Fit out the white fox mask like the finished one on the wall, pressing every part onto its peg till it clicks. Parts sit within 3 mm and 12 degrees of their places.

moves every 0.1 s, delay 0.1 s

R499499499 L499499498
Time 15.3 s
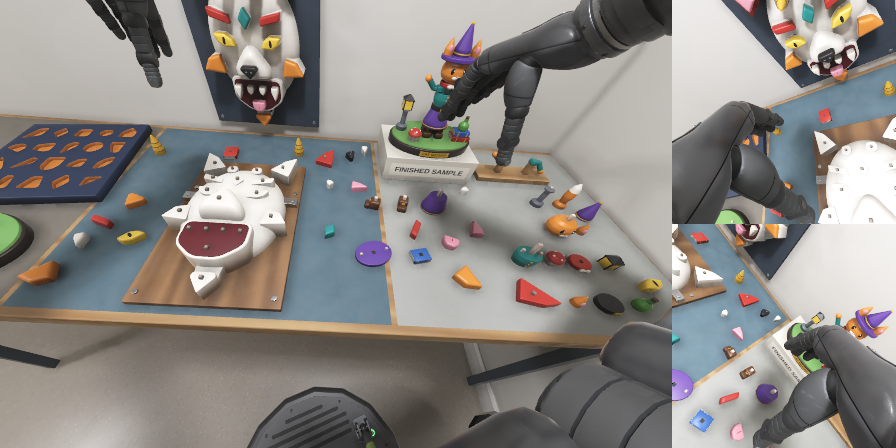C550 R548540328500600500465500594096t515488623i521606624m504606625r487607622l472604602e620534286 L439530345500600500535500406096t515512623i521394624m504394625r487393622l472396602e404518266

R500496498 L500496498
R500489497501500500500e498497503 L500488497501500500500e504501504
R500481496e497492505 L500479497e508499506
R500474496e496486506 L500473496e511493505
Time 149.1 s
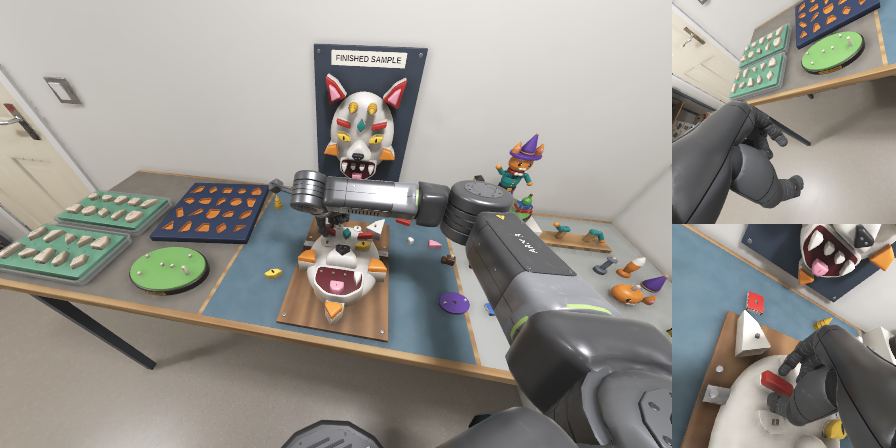C542 R494616372501600500544499590012t515528624i515566625m506544570r490540564l478540557e560566331 L377580254500600500535500406024t515480624i515426625m506456574r490460566l479461559e387548154

R502488501t500505500i500496500m500500504
R502489501t500505500
R502492501500500501500t500505500i500496500
R502496501t500504500i500496500
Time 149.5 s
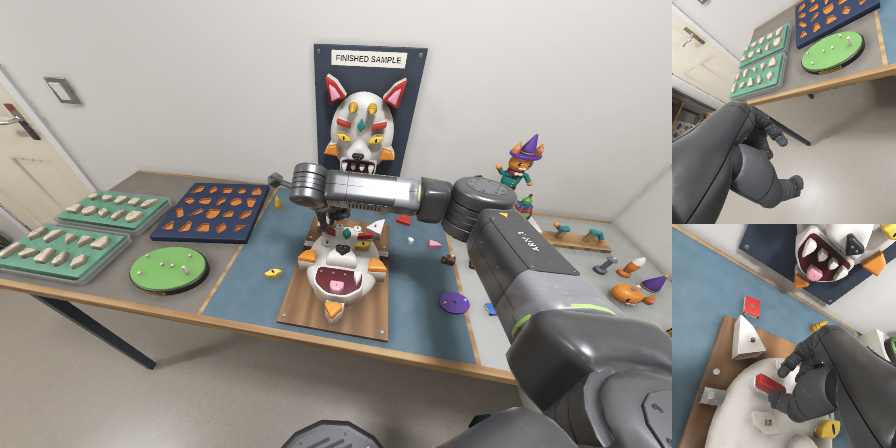C542 R494612373501600501544499590006t515532624i515563625m506543574r490540566l479539560e560565332 L377580254500600500535500406024t515480624i515426625m506456574r490460566l479461559e387548154

R502500501t500504500i500496500
Rt500504500i501496500
R501503500t500505500i501496500
R501505500t500505500i501496500
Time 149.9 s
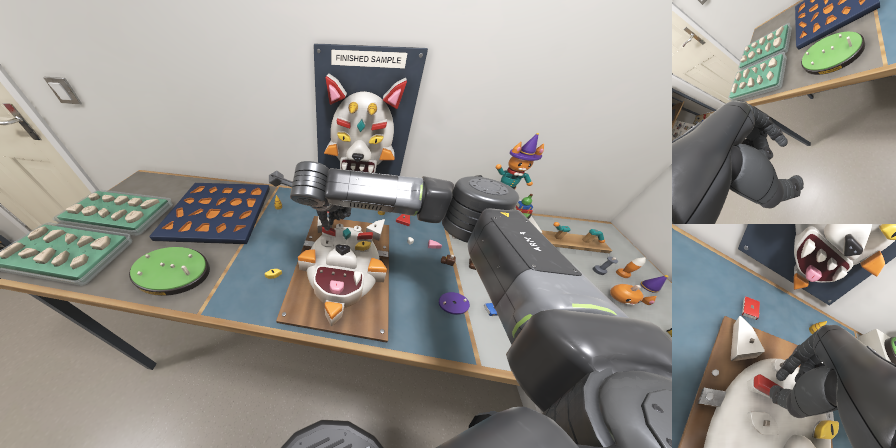C542 R495612373500600501544499590000t515537625i516558625m506543574r490540566l479539560e561564332 L377580254500600500535500406024t515480624i515426625m506456574r490460566l479461559e387548154

R501508500t500505500i500496500
R501509500i500496500
R501510501i500496500
R502513501499500500500t500503499i500498499
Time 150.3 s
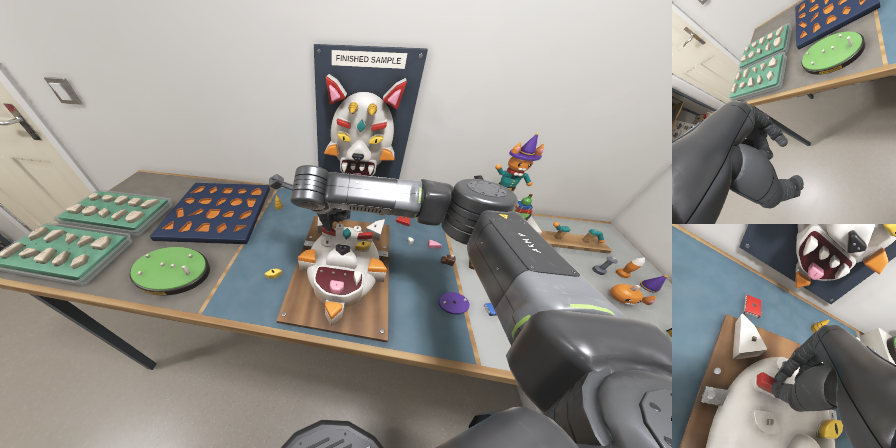C542 R494613373500600501544499590000t515542625i516555626m506543574r490540566l479539560e561566332 L377580254500600500535500406024t515480624i515426625m506456574r490460566l479461559e387548155

R502516501t501507497i501494497m500500498r500500498l500500499
R502519501i501493497m500500497r500500497l501500497
R503519502m500500497
Rm500500497r500500497l501500497
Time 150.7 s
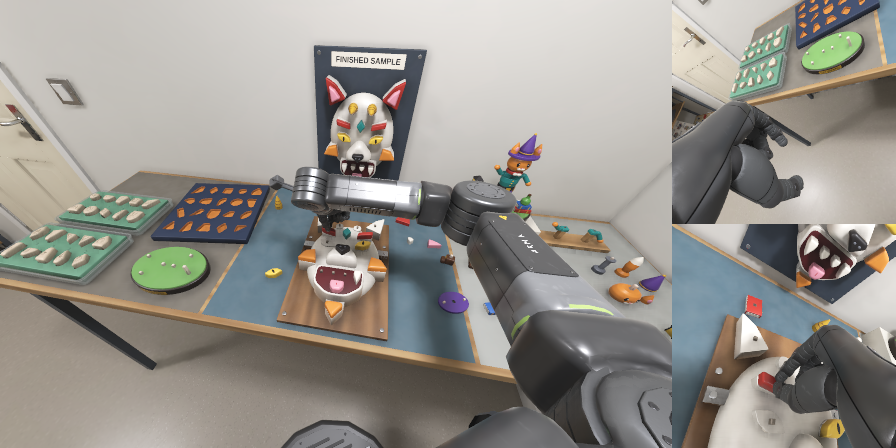C542 R494614374499600502544499590000t514543624i516556625m506544572r490540564l479539558e561566333 L377581254500600500535500406024t515480624i515426625m506456574r490460566l479461559e387548156

Rm500500497r500500497
hold
Rm500500497r500501498l500501498
R503509505498499499500t502505499i501495498m500500498r500501499l500501499
R505494511498498499500t502496501i500503500m500500502r500500502l500500501
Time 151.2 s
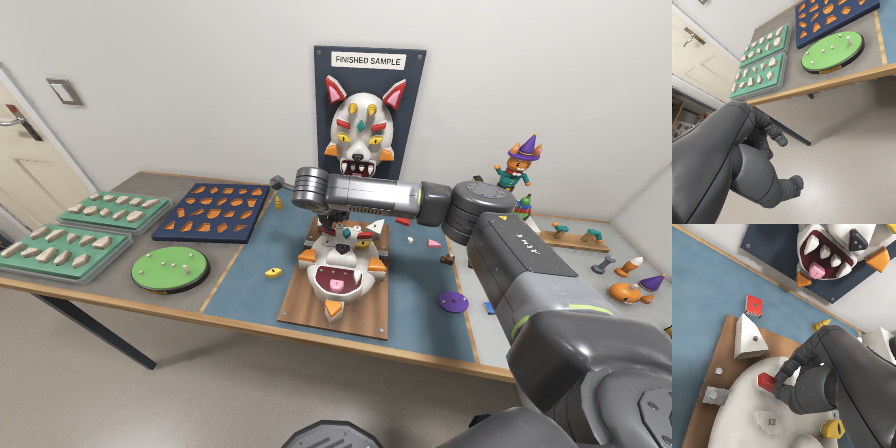C542 R494614374499600501544499590000t514542624i516555625m506544569r490540561l479539555e561567333 L377581255500600500535500406024t515480624i515426625m506456574r490460566l479461559e387548156

R508484522499492499500t501486501i499512501m500501504r500500504l501498503e508486501
R511481534500484500500t501485500i498517501m500501504r500500504e515483500
R511484536500481500500t500486499m500500502r500501503l500499502
R510487533501486500500t500493500m500500502r500500502
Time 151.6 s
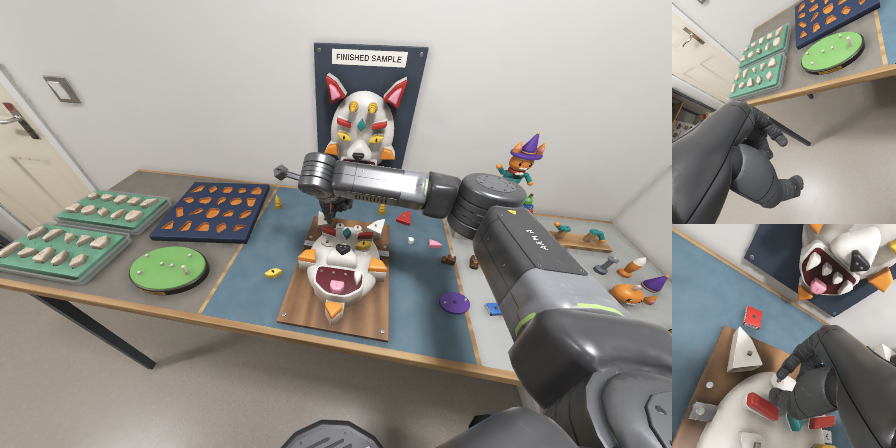C543 R497609380500600499534500594009t515531625i516564626m506544571r490540564l479538557e564562331 L377580254500600500535500406024t515480624i515426625m506456574r490460566l479461559e387548154

R506489525501492501500i500502500l500500501
R503494514m500500502l500501501
Rm500499501
Rl500501501
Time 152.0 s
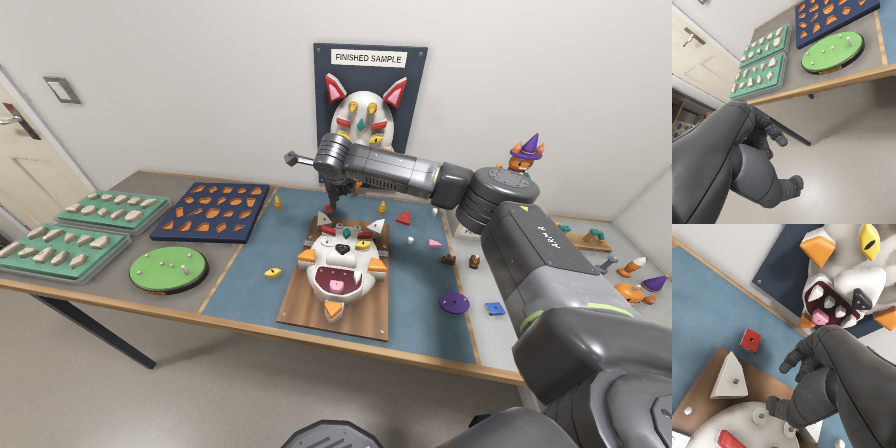C542 R499605390500600500520500598019t515524625i515570626m506544573r490540566l479538558e566560331 L377580254500600500535500406024t515480624i515426625m506456574r490460566l479461559e387548154

hold
hold
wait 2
R501501499
hold
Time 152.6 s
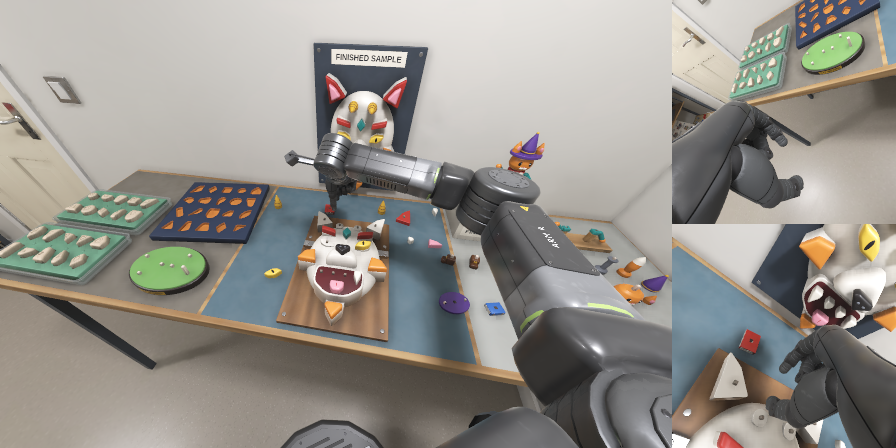C542 R499606390500600500521500598018t515524625i515570626m506543574r490540566l478539559e566560331 L377580254500600500535500406024t515480624i515426625m506456574r490460566l479461559e387548154

hold
hold
B501500501
B506500510
B515501527
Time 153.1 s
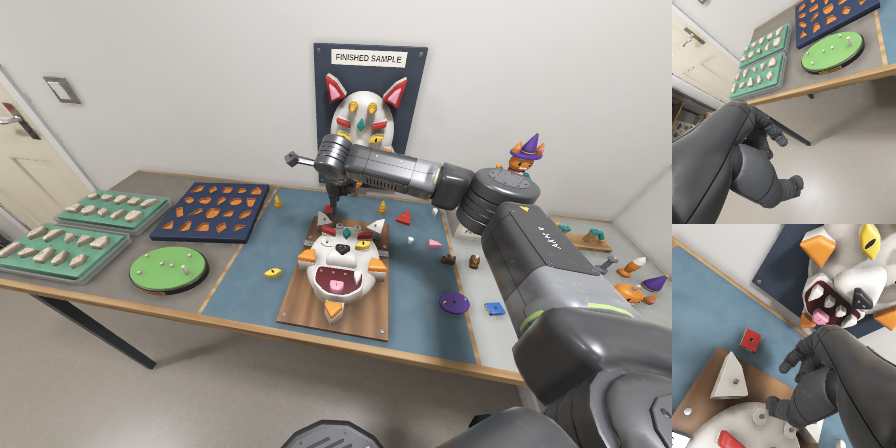C542 R499606390500600500521500598018t515524625i515570626m506543574r490540566l478539559e566560331 L377580254500600500535500406024t515480624i515426625m506456574r490460566l479461559e387548154

B525502546
B533503559
R498502504 B536503563
B534502560
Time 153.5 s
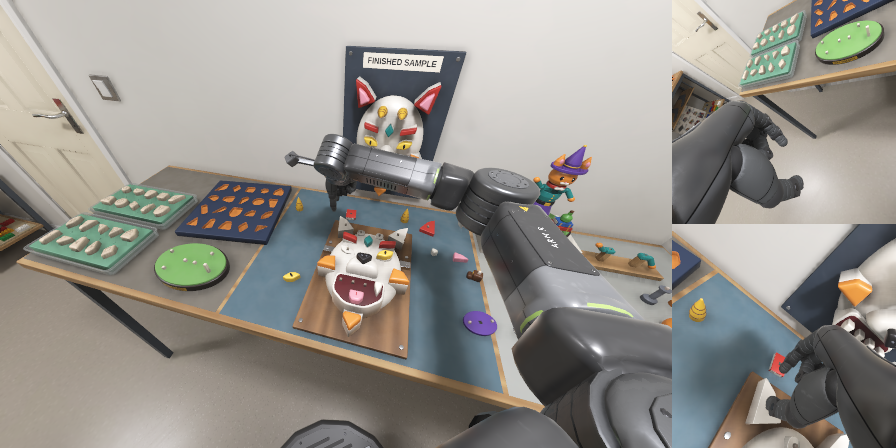C542 R499606391499600500521500598018t515524625i515570626m506543574r490540566l478539559e565560332 L377580254500600500535500406024t515480624i515426625m506456574r490460566l479461559e386548155

B527502549
B517501532
hold
hold
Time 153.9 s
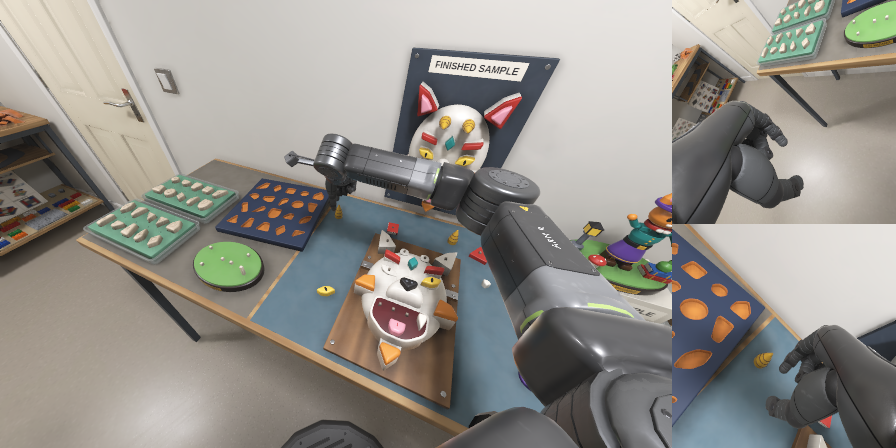C543 R499606389500600499521501598018t515524625i515570626m506543574r490540566l479539559e567560329 L377580253500600500535500406024t515480624i515426625m506456574r490460566l479461559e388547152

hold
hold
hold
hold
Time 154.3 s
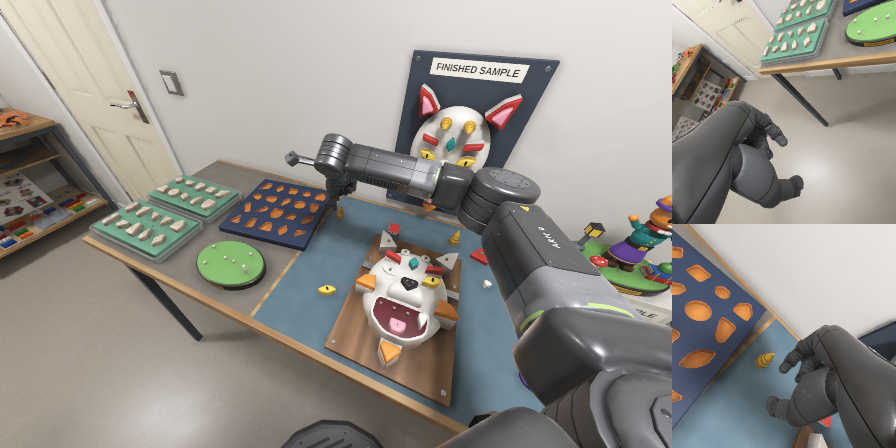C542 R499605390499600500521500598018t515524625i515570626m506543574r490540566l479539559e566560332 L377580254500600500535500406024t515480624i515426625m506456574r490460566l479461559e387548155

hold
hold
hold
R504506510500495500500
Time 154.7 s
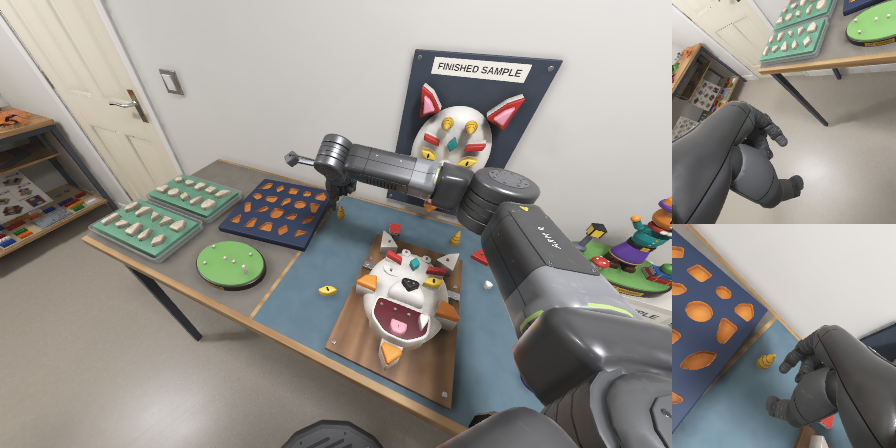C543 R499606390500600500521500598018t515524625i515570626m506543574r490540566l479539559e566560331 L377580254500600500535500406024t515480624i515426625m506456574r490460566l479461559e387548154

R507513522500490500500
R510520532500486500500
R510522535500484500500
R509523532500486500500
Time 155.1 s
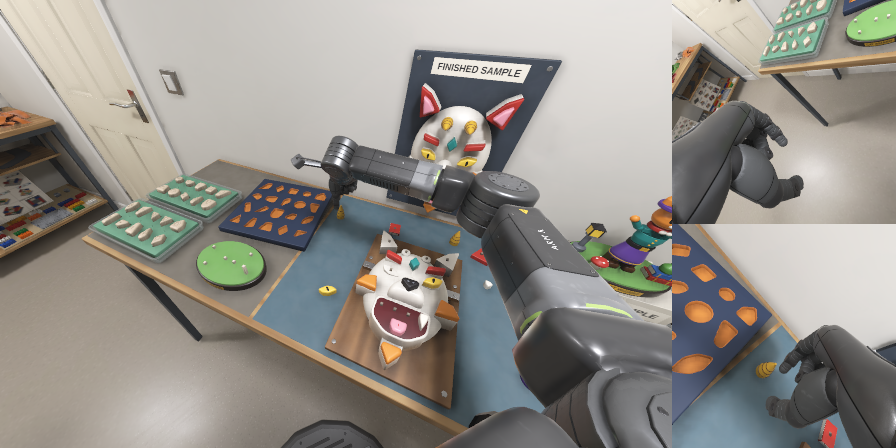C542 R501610397500600500510500600018t515524625i515570626m506543574r490540566l479539559e567562331 L377580254500600500535500406024t515480624i515426625m506456574r490460566l479461559e387548154

R508521527501491500500
R505513515
hold
R500499501
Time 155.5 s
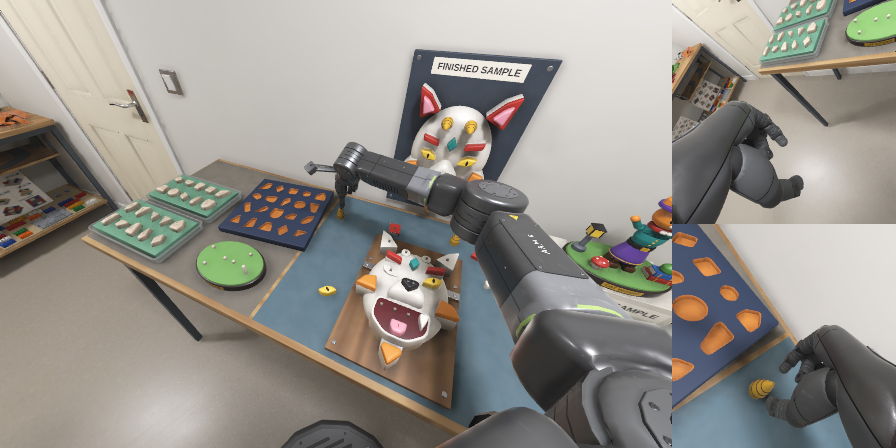C543 R504618407500600499496501600018t515524625i515570626m506543574r490540566l479539559e565566331 L377580253500600500535500406024t515480624i515426625m506456574r490460566l479461559e387548154

hold
hold
R500510500
R500520501500499500500
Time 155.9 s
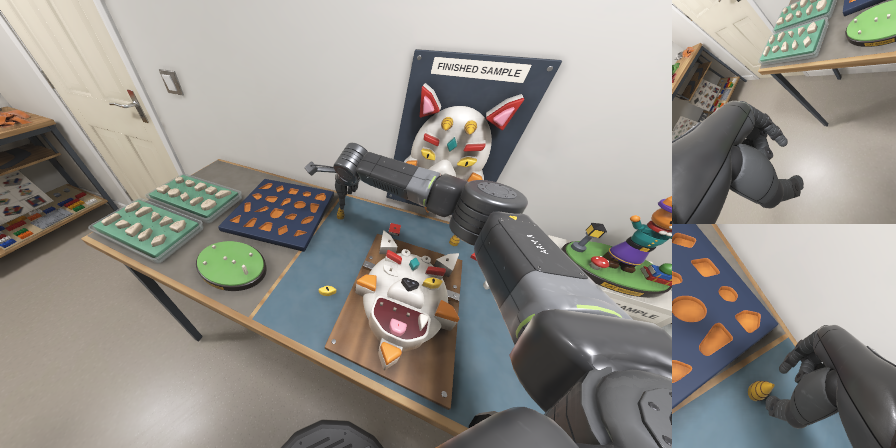C542 R504618408500600500496500600018t515524625i515570626m506543574r490540566l479539559e564566331 L377580254500600500535500406024t515480624i515426625m506456574r490460566l479461559e387548154

R500525500
R501521501
R501516500e499504499
R501511500
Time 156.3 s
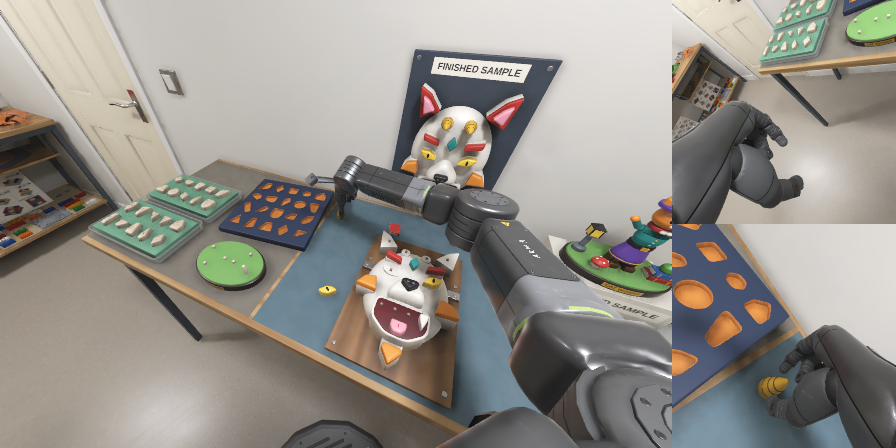C543 R504628408500600500495500600018t515524625i515570626m506543574r490540566l479539559e563570330 L377580253500600500535500406024t515480624i515426625m506456574r490460566l479461559e387548154

R501505500
hold
hold
Rt500504500i500497500
Rt500506500i500495500
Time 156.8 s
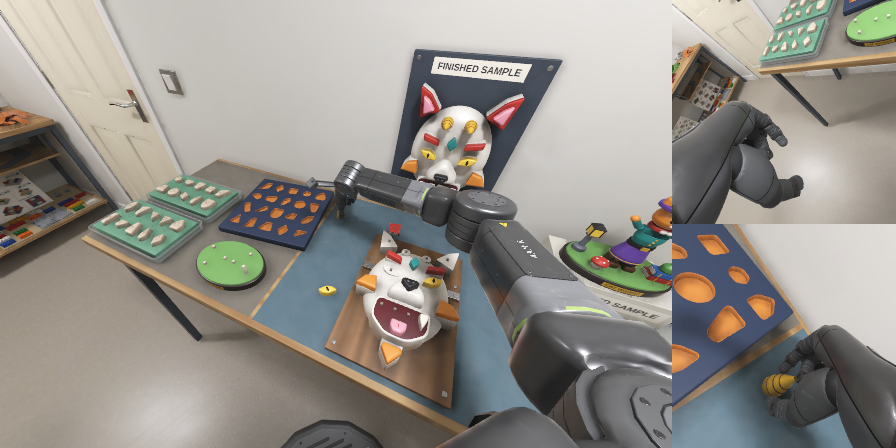C543 R504630408500600500495500600018t515524625i515570626m506543574r490540566l479539559e563570330 L377580253500600500535500406024t515480624i515426625m506456574r490460566l479461559e387548154

Rt500506500i500494500
Rt500506500i500494500
Rt500501499i500498499
Rt501507498i501493498m500500499r500500499l500500499
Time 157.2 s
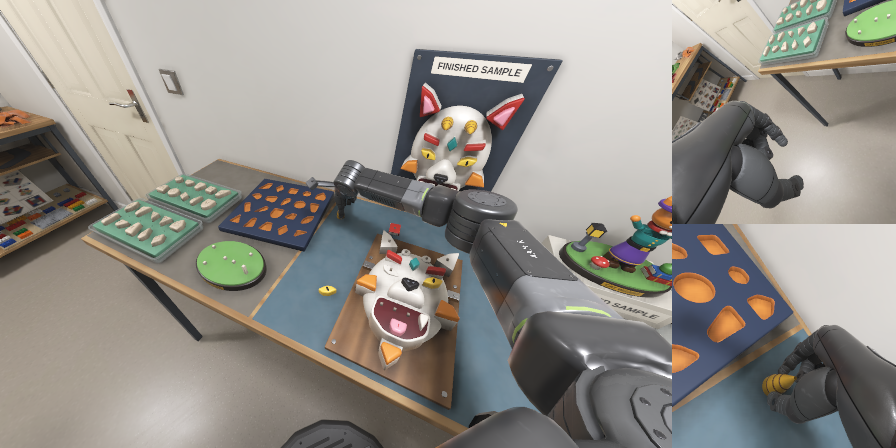C543 R504630408500600500495500600010t515529625i515565626m506543574r490540566l479539559e563570330 L377580253500600500535500406024t515480624i515426625m506456574r490460566l479461559e387548154

Rt501513496i502487496m500500497r500500497l501500497
Rt502518495i503484495
Rm500500497r500500497
Rt502518495i502484495m500500497r500500497l501500498
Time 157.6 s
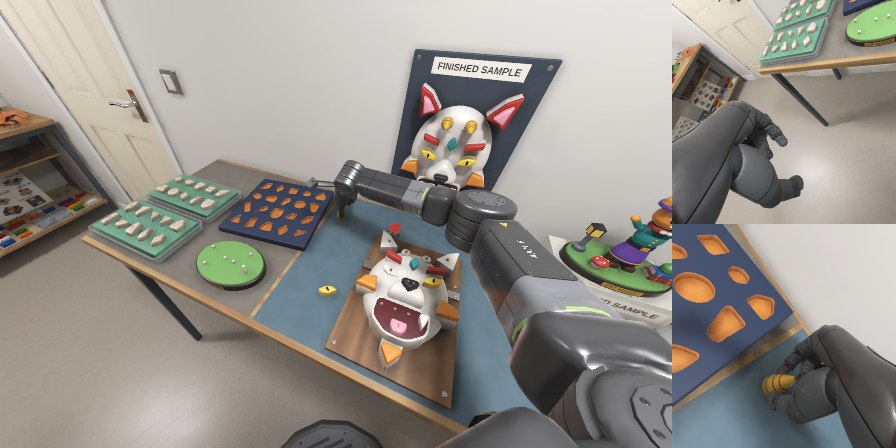C543 R504630408500600500495500600008t515530624i516563625m506543571r490540563l479539557e563570330 L377580253500600500535500406024t515480624i515426625m506456574r490460566l479461559e387548154

Rm500500497l500500498
Rm500500497r500500497l500500498
Rt502516494m500500497r500500497l500500498
hold
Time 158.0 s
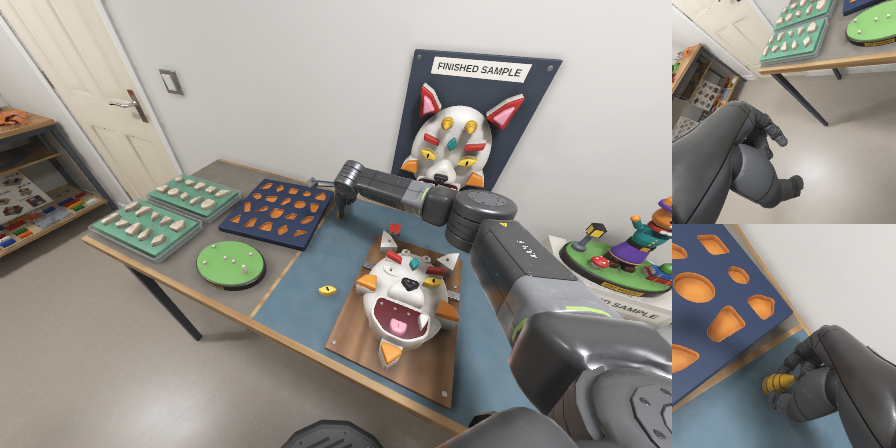C543 R504630408500600500495500600008t515531624i515564625m507544568r490540560l479539554e563570330 L377580253500600500535500406024t515480624i515426625m506456574r490460566l479461559e387548154

R501493500m500500497r500501498l500501498
R501482500
R503471497
R508467491t502516495m500501498r499501499l500501499
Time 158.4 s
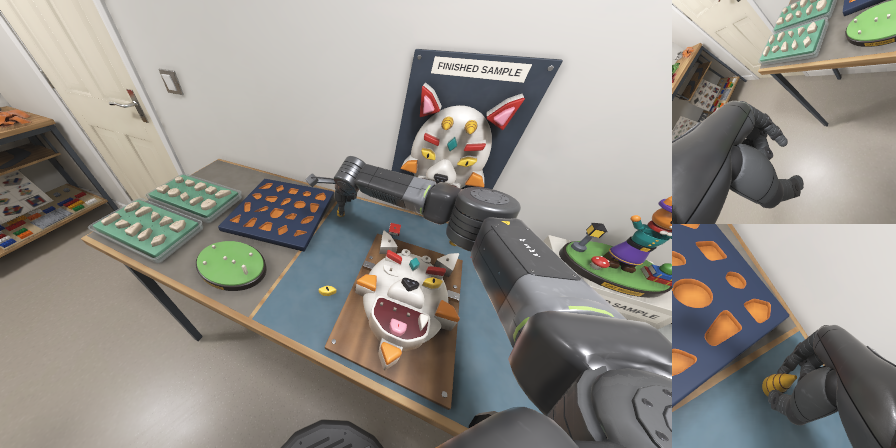C543 R504625408500600500495500600008t515531624i515564625m507544565r491541558l479540552e564569330 L377580253500600500535500406024t515480624i515426625m506456574r490460566l479461559e387548154

R517470481
R528477469500499501500
R536484459499498501500r500501499l500501499e554490482
R540488454499498500500e556490477
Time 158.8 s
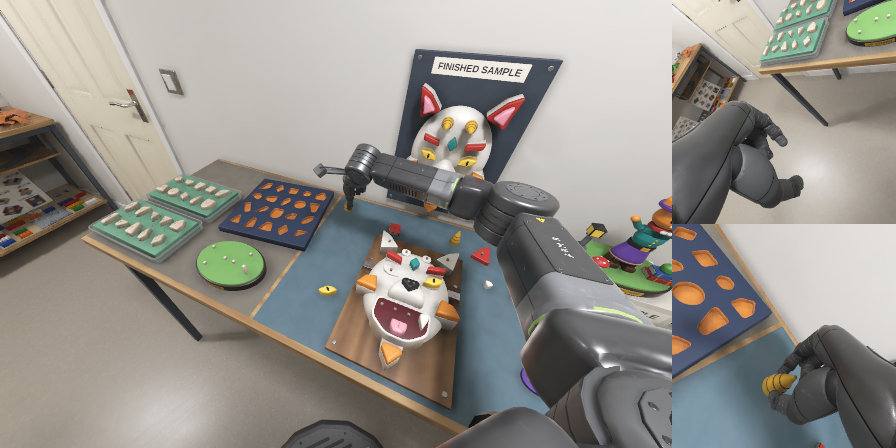C543 R511615399500600501495499600008t515531624i515564625m507545563r490541557l478541551e575565328 L377580253500600500535500406024t515480624i515426625m506456574r490460566l479461559e387548154

R541488452499498500500e554490473
R542489451499498500500e553492468
R541488453499498500500e549491465
R540489454499498500500e544491463
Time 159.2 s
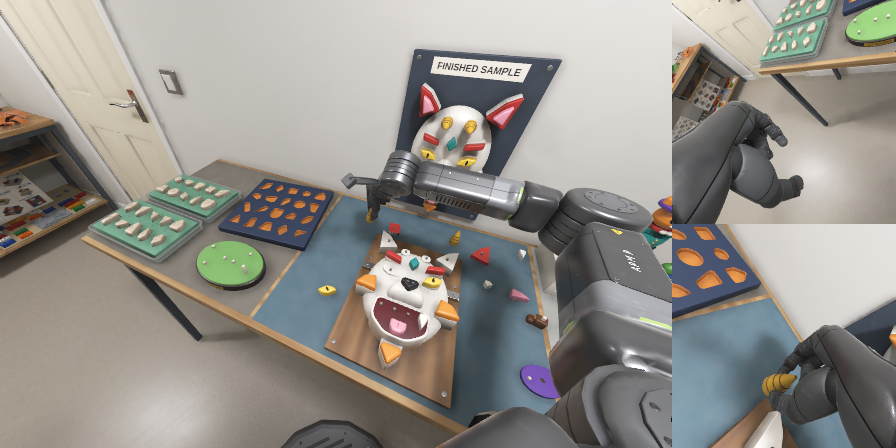C542 R527610380500600501492499600008t515531624i515564625m507545563r490542556l478542551e596561318 L377580254500600500535500406024t515480624i515426625m506456574r490460566l479461559e387548154

R537491456499498500500e541491461
R533492460
R528493466
R524494472
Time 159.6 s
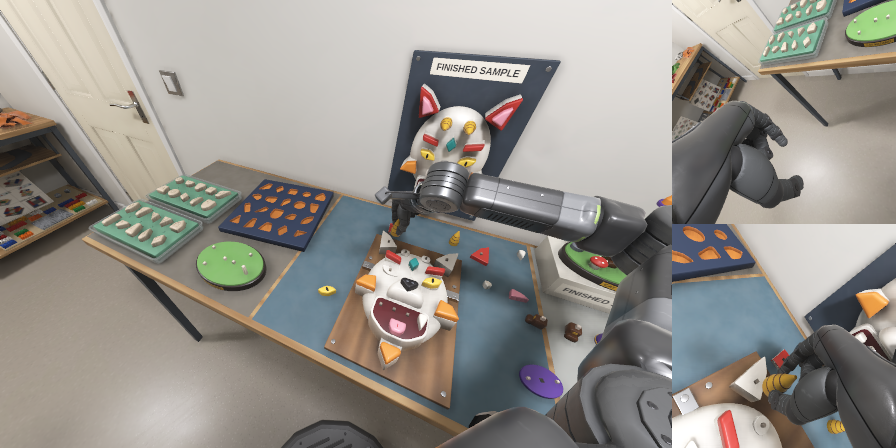C542 R541606363499600501490499599008t515531624i515564625m507545563r490542556l478542551e613558303 L377580254500600500535500406024t515480624i515426625m506456574r490460566l479461559e387548154

R517495481499499500500
hold
hold
R499501502
